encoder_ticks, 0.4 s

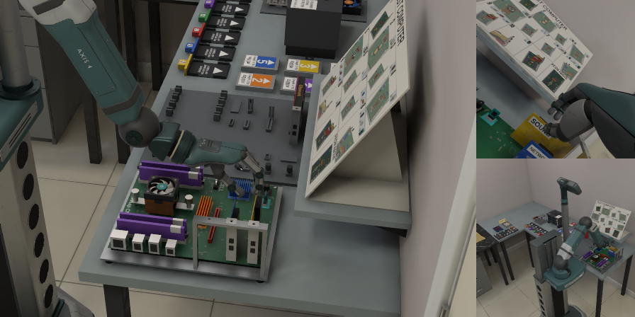R joints -90 44 109 -39 0, 43 655 132, 0 49 -87, -1 87 49, 16, tips 15 31 124, 24 62 125, 6 62 125. Torso joints 624. Base. Camera 1146 794 1040, -79 -11 -60, -16 99 2
1022,2547,3292,1599,2043,16,15,31,124,24,62,125,6,62,125,624,0,0,2048

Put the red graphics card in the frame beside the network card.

1021,2550,3295,1584,2047,17,15,29,125,24,65,126,6,61,124,624,0,0,2048
